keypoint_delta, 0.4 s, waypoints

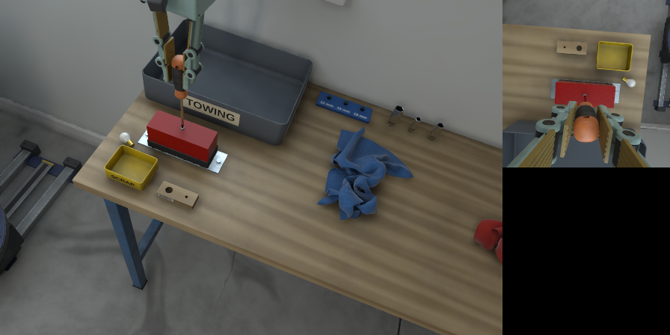R -76 571 623, 0 100 0, -91 0 41, 31. Camera 825, 10 81 57, 99 -12 0

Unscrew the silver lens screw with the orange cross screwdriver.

R501502497491500532504500470
